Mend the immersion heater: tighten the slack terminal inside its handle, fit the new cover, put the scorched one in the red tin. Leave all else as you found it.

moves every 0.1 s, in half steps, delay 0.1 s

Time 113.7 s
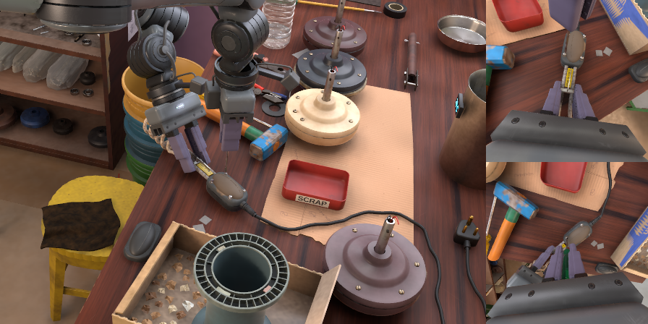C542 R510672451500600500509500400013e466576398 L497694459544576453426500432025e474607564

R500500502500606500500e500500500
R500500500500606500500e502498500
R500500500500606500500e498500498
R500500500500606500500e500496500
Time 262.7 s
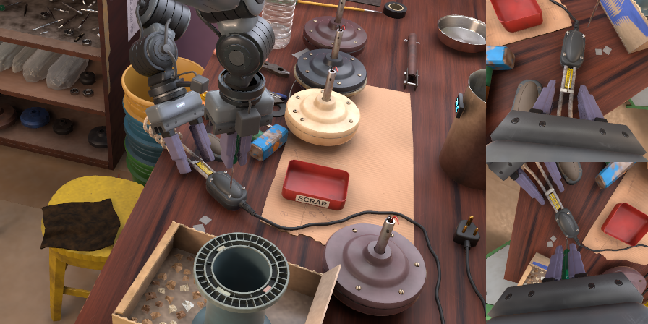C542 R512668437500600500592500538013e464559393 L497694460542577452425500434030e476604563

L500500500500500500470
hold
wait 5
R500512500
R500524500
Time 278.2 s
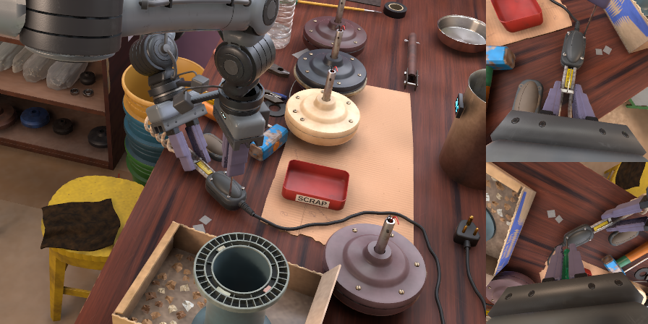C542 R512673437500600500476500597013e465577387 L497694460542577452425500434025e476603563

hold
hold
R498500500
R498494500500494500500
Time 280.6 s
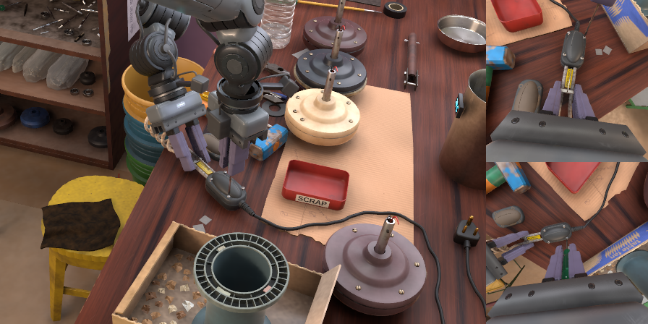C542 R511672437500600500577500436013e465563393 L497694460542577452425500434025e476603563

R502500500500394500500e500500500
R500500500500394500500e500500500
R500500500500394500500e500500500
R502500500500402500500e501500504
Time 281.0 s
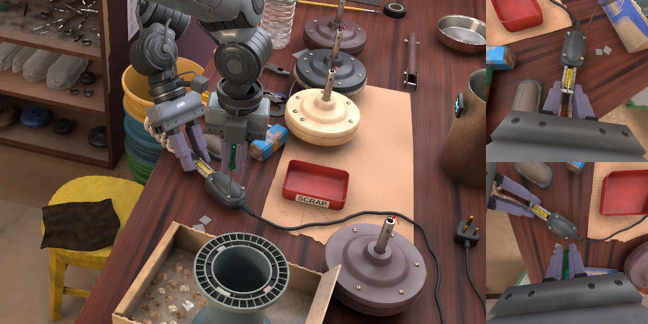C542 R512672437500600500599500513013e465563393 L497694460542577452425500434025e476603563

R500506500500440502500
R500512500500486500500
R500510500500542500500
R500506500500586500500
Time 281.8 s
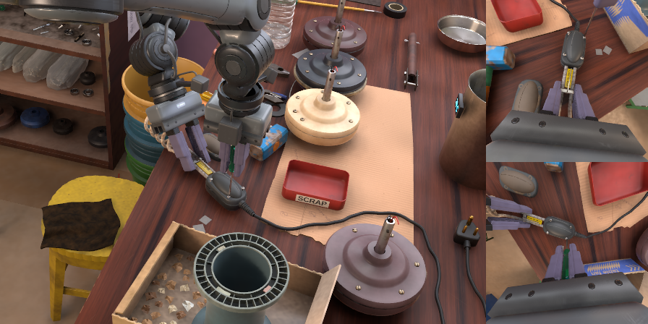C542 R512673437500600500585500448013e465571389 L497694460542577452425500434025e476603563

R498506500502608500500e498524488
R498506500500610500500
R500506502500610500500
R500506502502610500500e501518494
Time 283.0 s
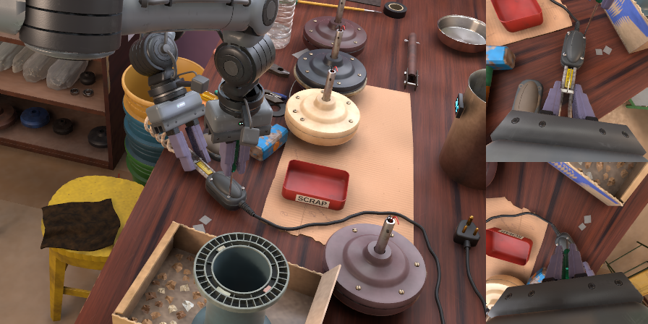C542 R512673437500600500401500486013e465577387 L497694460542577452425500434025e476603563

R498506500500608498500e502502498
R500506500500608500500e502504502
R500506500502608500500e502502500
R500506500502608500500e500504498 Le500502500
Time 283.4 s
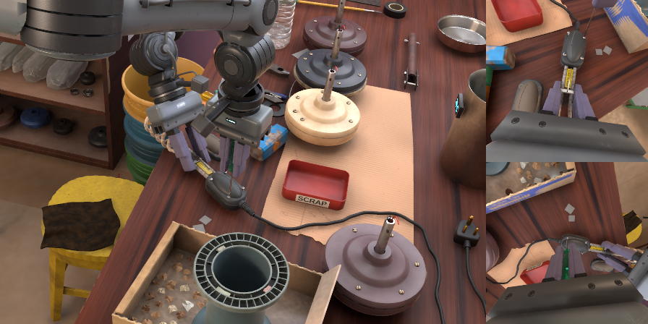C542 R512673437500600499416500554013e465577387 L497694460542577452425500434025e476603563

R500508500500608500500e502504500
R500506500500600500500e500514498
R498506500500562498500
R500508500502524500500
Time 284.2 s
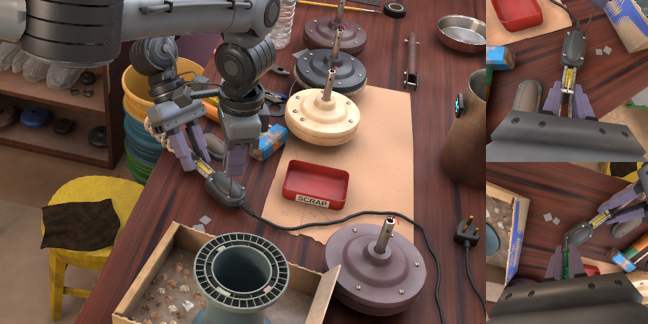C542 R512673437500600500480500598013e465578387 L497694460542577452425500434025e476603563

R500494500500492498500e502480500
R500494500500454500500e503464506
R500494500500414500500
R500498500500398500500
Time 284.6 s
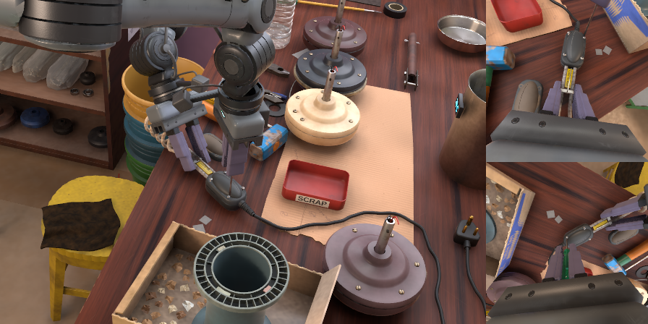C542 R512672437500600500448500585013e465573388 L497694460542577452425500434025e476603563

R500498500500394500500
R500500500500394500500
R500500500500394498500
R498500500500394500500
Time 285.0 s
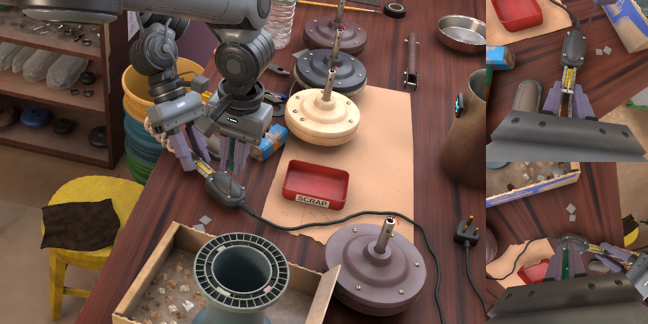C542 R512672437500600500405500530013e465569390 L497694460542577452425500434025e476603563

R500498500500394500500e497464521
R500500500500396500500e498476516
R500500498500396500500e500498502
R500500498500394500500e500500498
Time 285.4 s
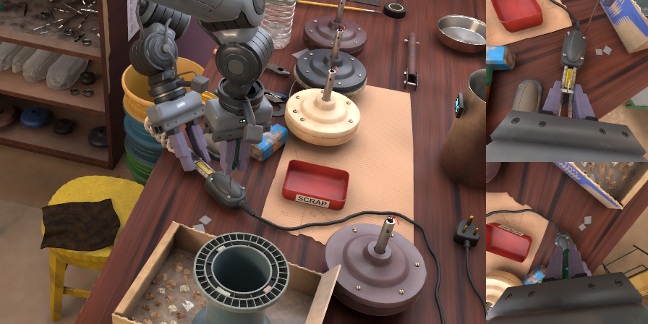C542 R511672437500600500418500443013e465563393 L497694460542577452425500434025e476603563

R500500500500394498500e500500498
R500500500500394500500e500500498
R500500498500394500500e500500500
R500500500500394500500e500500500
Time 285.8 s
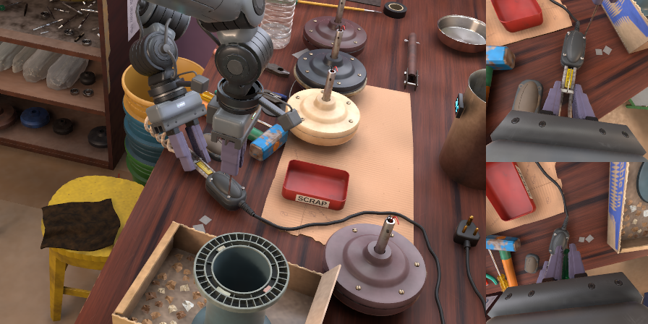C542 R512672437500600500486500401013e465563393 L497694460542577452425500434025e476603563

R500500500500394500500e500500500
R500500500500394500500e500500500
R500500498500394500500e500498502
R500500498500394500500e500498502
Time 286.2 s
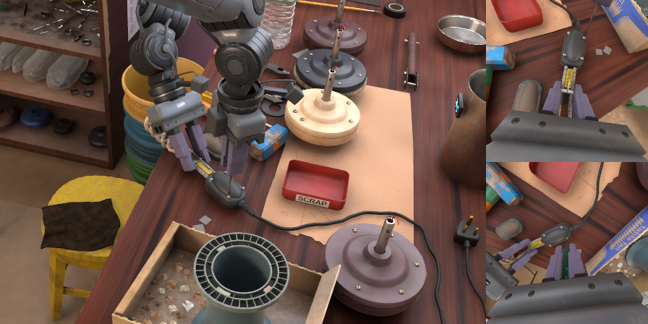C542 R511672437500600500562500422013e465563393 L497694460542577452425500434025e476603563

R502500500500394500500e500500500
R500500500500394500500e500502498
R500500500500394500500e500502498
R500500500500394500500e500500500
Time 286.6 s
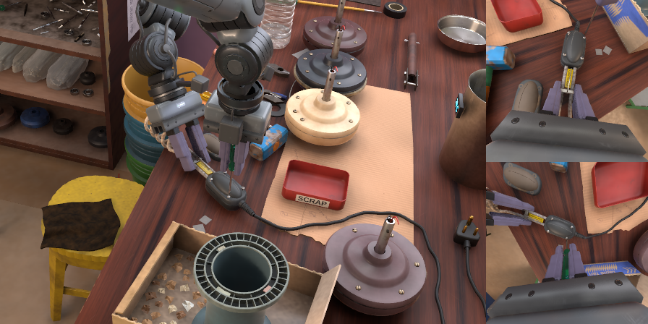C542 R512672437500600500600500492013e465563393 L497694460542577452425500434025e476603563

R502500500500402500500e500500502
R500506500500440500500
R500512500500486500500
R500510500500542500500
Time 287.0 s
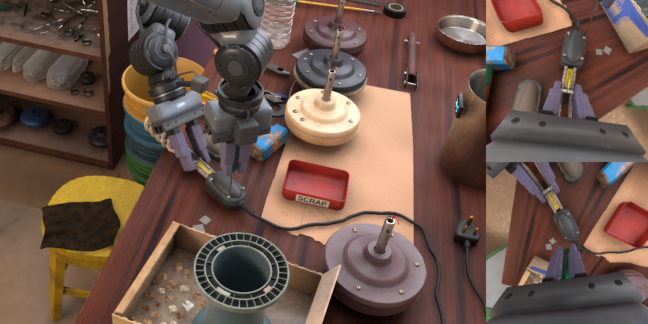C542 R512673437500600500593500537013e465563393 L497694460542577452425500434025e476603563

R500506500500586500500
R498506500500604500500
R498506500502608500500
R498506500502608500500
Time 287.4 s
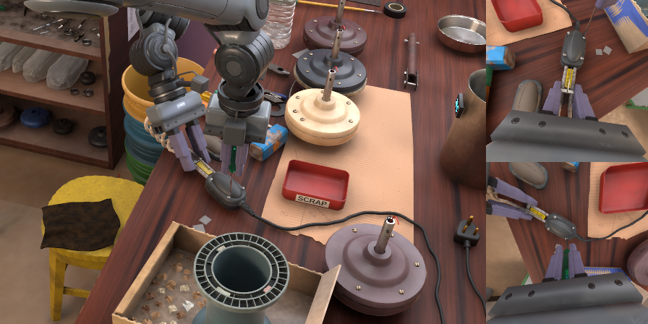C542 R512673437500600499594500467013e465570390 L497694460542577452425500434025e476603563

R498506500502610500500
R498506500500610500500e503528490
R498506500500610500500
R500508502502610500500e499526492
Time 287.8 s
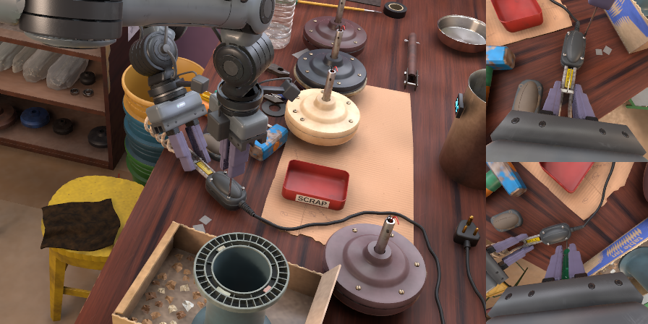C542 R512673437500600499540499408013e465576388 L497694460542577452425500434025e476603563

R500506502502608500500e499514496
R500506502502608500500e502506498
R500506502502608500500e499506496
R500506502502610500500e502502498
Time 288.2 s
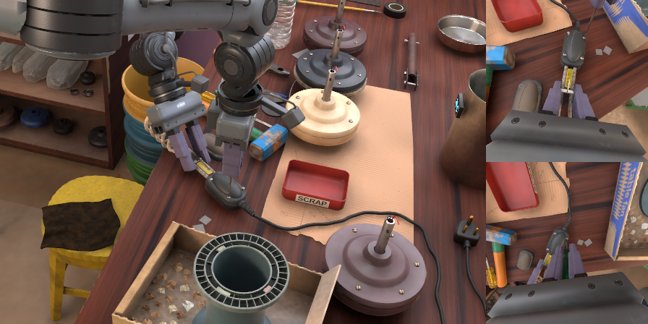C542 R512673437499600500461499408013e465577387 L497694460542577452425500434025e476603563

R500506502500610498500e500502500
R500506502500608498500e502510498
R500506502502608500500e499506496
R500506500502610500500e501506496
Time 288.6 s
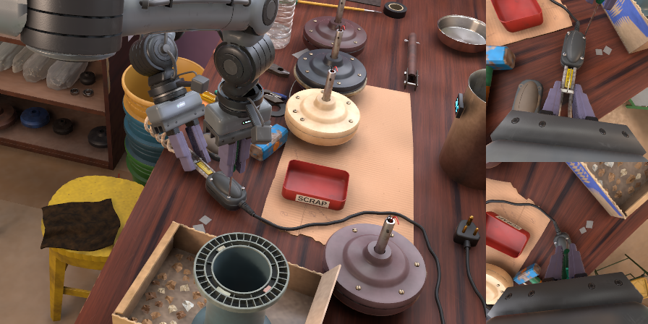C542 R512673437500600499410499456013e465577388 L497694460542577452425500434025e476603563

R500506500502610500500e501504496
R500506500500610498500e502500500
R500508500500608500500e498502500
R500506500500608500500e500504500
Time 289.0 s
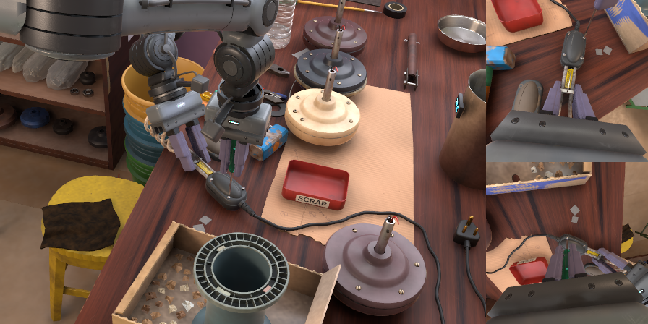C542 R512673437500600500407500536013e465577387 L497694460542577452425500434025e476603563

R500506500500610498500e500506498
R500506500500610498500e502508498
R502506500502600500500e500500498
R502506500502564500500
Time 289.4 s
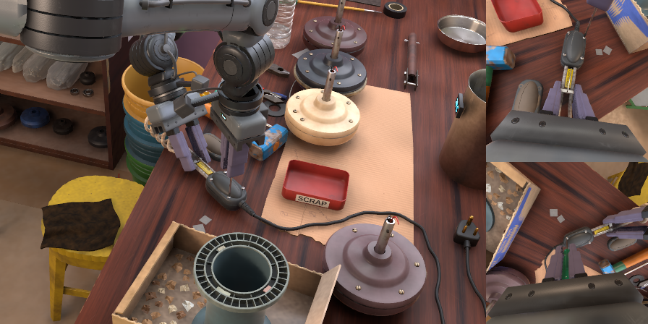C542 R512673437499600500469500595013e465577388 L497694460542577452425500434025e476603563

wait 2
R500506500
hold
R500500500
R500494500500496500500
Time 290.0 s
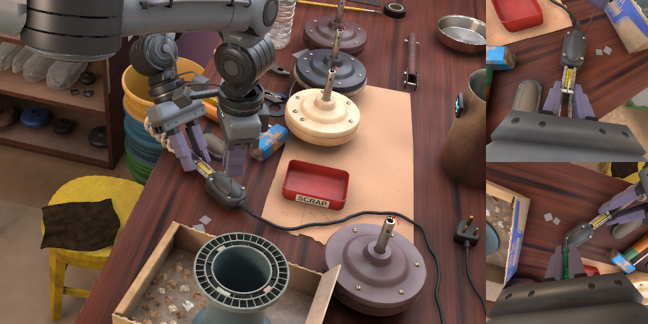C542 R512673437500600500479500598013e465577387 L497694460542577452425500434025e476603563

R500494500500460500500e502482502
R500496500500420500500
R500498500500404500500
R500500500500400500500e500470512
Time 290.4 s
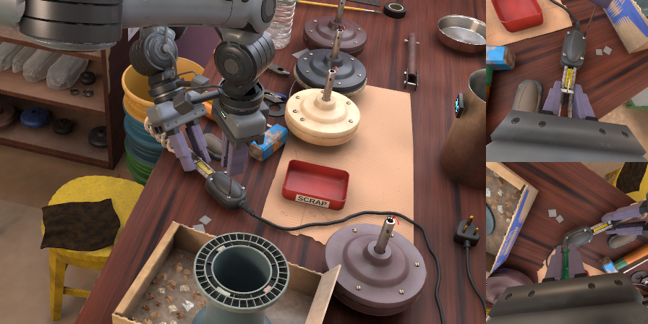C542 R512672437500600500449500586013e465574388 L497694460542577452425500434025e476603563

R500500500500400500500
R500500500500400500500
R500500500500400500500e498468514
R500498500500400500500
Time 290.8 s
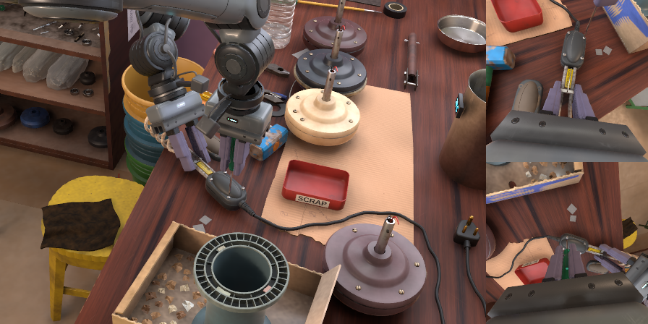C542 R512672437500600500401500517013e465566392 L497694460542577452425500434025e476603563

R500500500500402500500e497480508
R500500498500402500500e500498500
R500500500500400500500e500498498
R500500500500400500500e500500500
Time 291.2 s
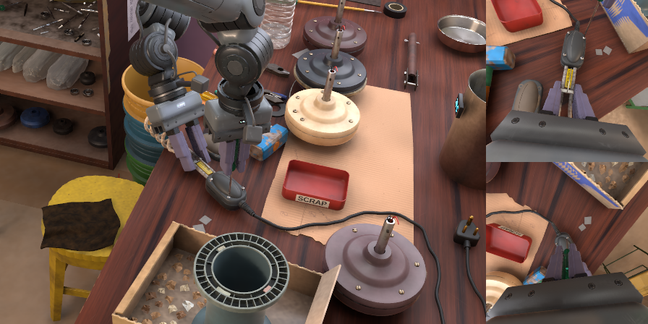C542 R511672437500600500417500444013e465564393 L497694460542577452425500434025e476603563

R500500500500400500500e500502498
R500500498500400500500
R500500498500400500500e498492502
R500500500500400500500e499502496
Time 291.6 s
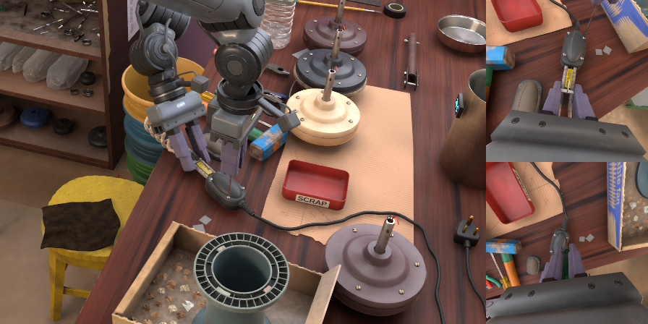C542 R511672437500600500470500404013e465563393 L497694460542577452425500434025e476603563

R500500500500400500500e501508496
R500500500500408500500
R500508500500442500500e500502502
R500512500500488500500e503524494
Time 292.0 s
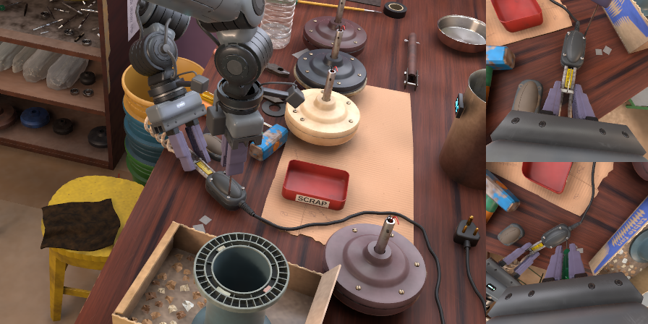C542 R512673437500600500548500412013e465563393 L497694460542577452425500434025e476603563

R500508500500540500500e504536483
R500506500500580500500e503536479
R500506500502598500500
R498506500502604500500
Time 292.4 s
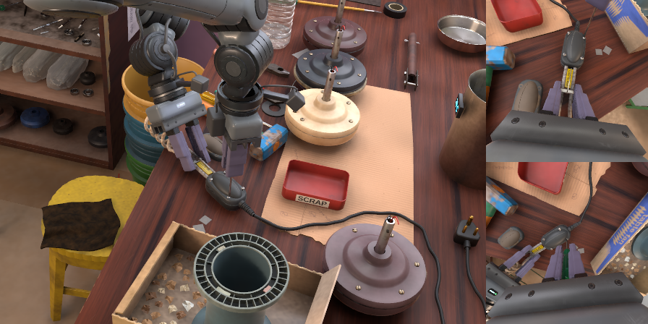C542 R512673437500600500522499403013e465568391 L497694460542577452425500434025e476603563

R498506500502604500500
R498506500500602502500e501518496
R500506502502602502500
R498506502500604500500
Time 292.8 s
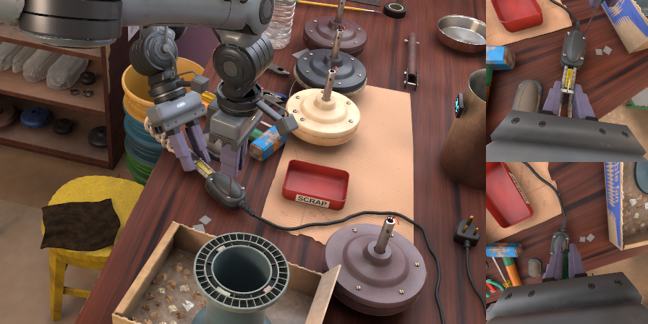C542 R512673437500600500448500414013e465574388 L497694460542577452425500434025e476603563

R498506502500604500500e499522496
R500506502502604500500e499512496
R500506502502604500500e502502500
R500506502502602500500e500504498
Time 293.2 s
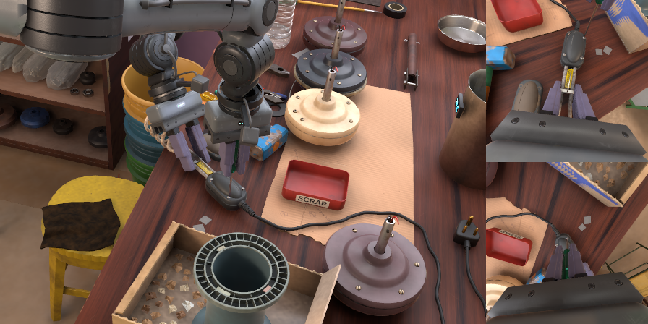C542 R512673437500600500401500485013e465577388 L497694460542577452425500434025e476603563

R500506500502604500500e499502496
R500506498500604500500e500502500
R500506498500604500500e502504500
R498506498500604500500e500502498
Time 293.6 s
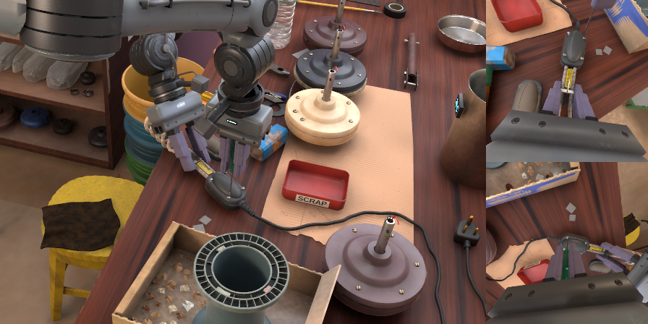C542 R512673437500600500418500558013e465577387 L497694460542577452425500434025e476603563

R498506498500602500500e502502500
R498506498500596500500e502502500
R500506498500560500500
R500506500500522500500
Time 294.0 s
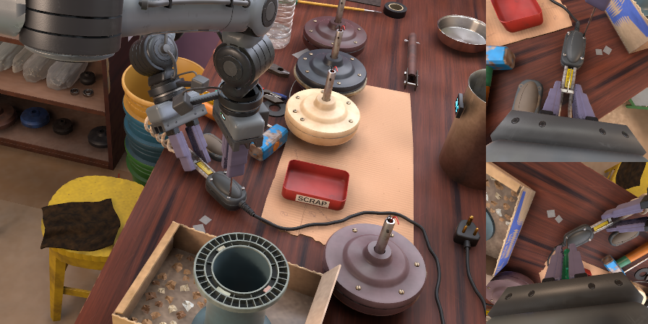C542 R512673437501600500475500597013e465577387 L497694460542577452425500434025e476603563

hold
hold
R498498500
R498492498500494500500
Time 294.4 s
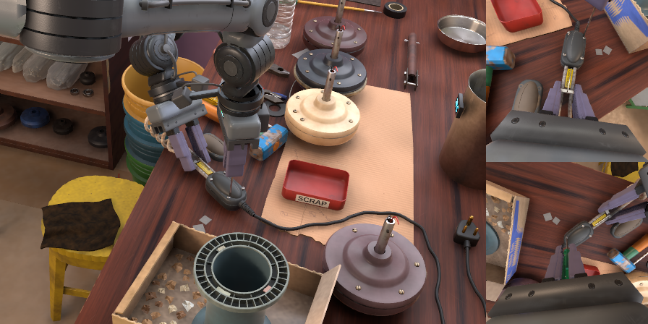C542 R512673437500600500479500598013e465577387 L497694460542577452425500434025e476603563

R500488498500456500500
R502488500500414500500e499466510
R500490502500396500500e500460512
R498490502500392500500e499464510
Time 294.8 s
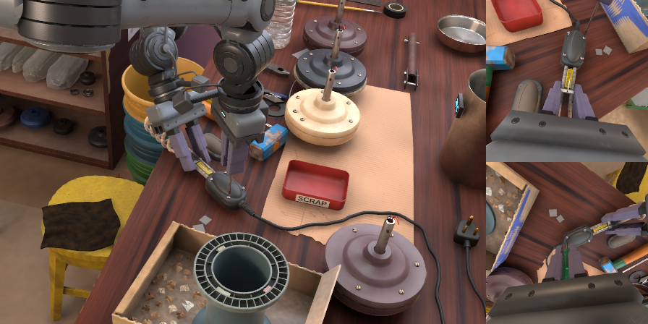C542 R512671437500600500439500579013e465571388 L497694460542577452425500434025e476603563

R497492504500392500500e498464514
R495496507500392500500
R491498509500392500500
R491498509500392500500
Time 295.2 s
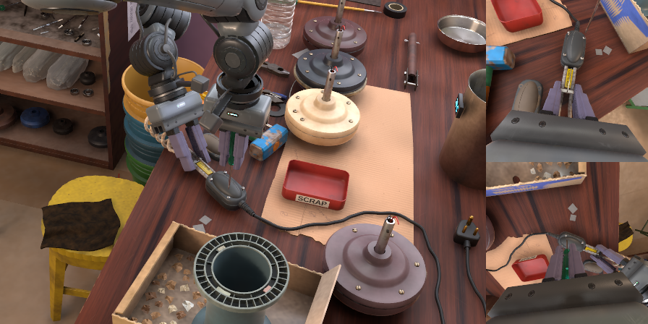C542 R511670438500600500400500508013e464564391 L497694460542577452425500434025e476603563

R489500511500394500500
R487500512500394500500e498480516
R487500512500392500500e499490508
R488500514500392500500e501500504
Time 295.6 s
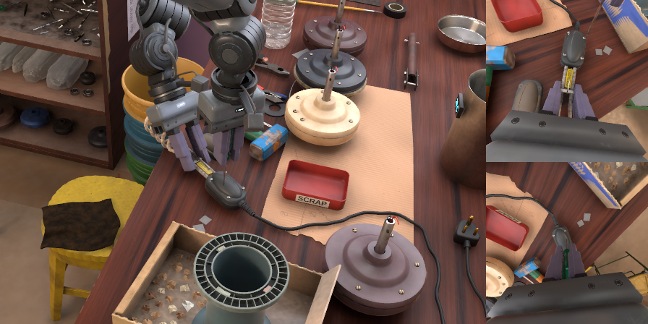C542 R508670441500600500427500432013e464560395 L497694460542577452425500434025e476603563

R488500514500392500500e501500504
R487500512500392500500e499494506
R489500511500392500500e499496504
R489500511500394500500e500502502
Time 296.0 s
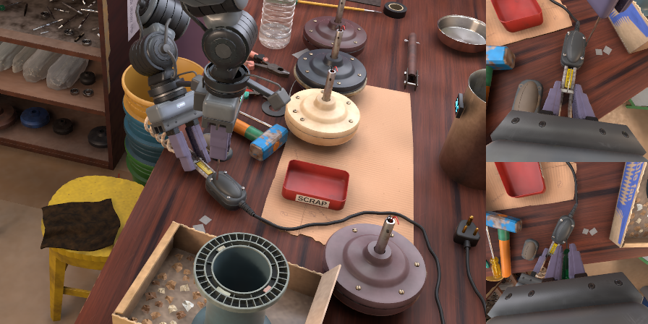C542 R506670443500600500491500400013e464559396 L497694460542577452425500434025e476603563

R491500511500394500500e500500502
R493500509500392500500e501500504
R495502505500392500500e500500502
R496504503500392500500e500502502
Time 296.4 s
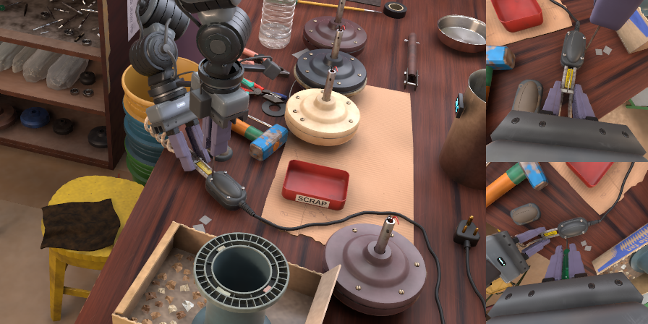C542 R504670446500600500574500433013e464559397 L497694460542577452425500434025e476603563

R498506502500392500500e500502502
R500506502500392500500e500502502
R502504500500392500500e500502502
R502504500500400500500e501508494
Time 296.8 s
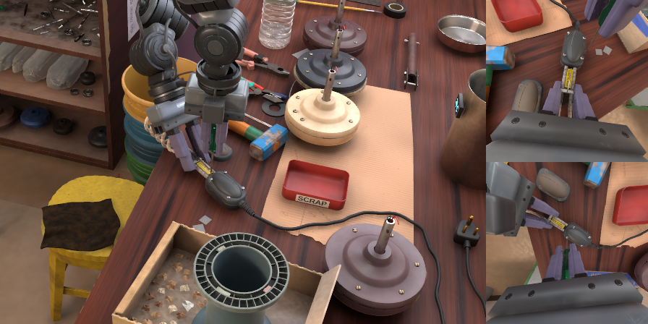C542 R503671446500600500599500510013e464560397 L497694460542577452425500434025e476603563

R500502500500438500500
hold
hold
R500500500500500500500
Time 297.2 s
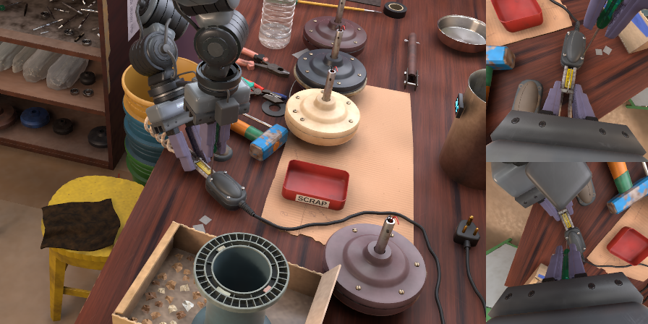C542 R503671446500600500589500546013e464560397 L497694460542577452425500434025e476603563

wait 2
R500508498
R500514498500508500500
R500510500500544500500
R500508500500586500500
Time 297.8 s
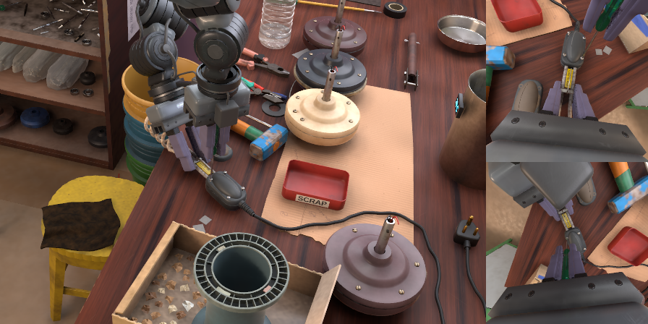C542 R503672446500600500592500540013e465562396 L497694460542577452425500434025e476603563

R498508500500604500500
R498508500500606500500
R498508498502608500500
R498508498502608500500
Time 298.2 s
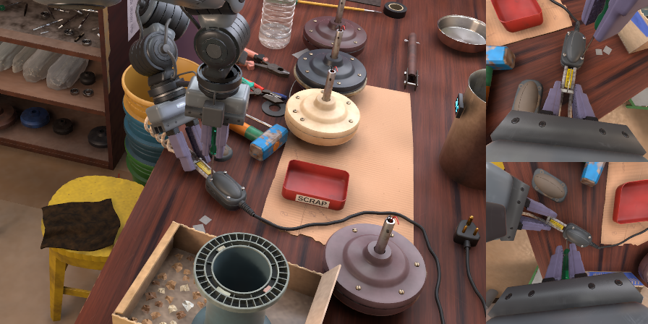C542 R503672446500600500594500465013e465570392 L497694460542577452425500434025e476603563

R498508498500608500500
R498508500500608502500
R498508500500608502500e499520496 Le500500500
R496508501500608500500e502504500
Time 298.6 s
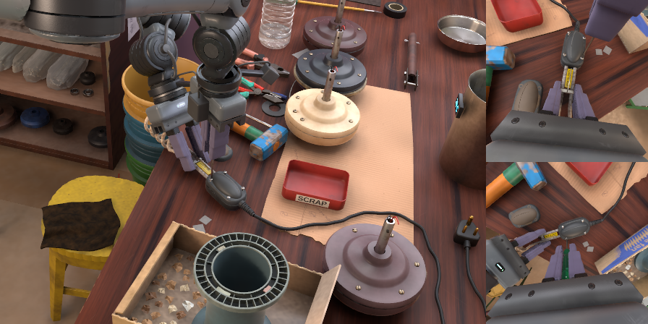C542 R503672446500600500548500412013e465575390 L497694460542577452425500434025e476603563

R496508501500608500500e502506498
R498508500502608500500e500504500 Le500502500
R498508502502608500500e502506498
R498508502500608500500e502506502
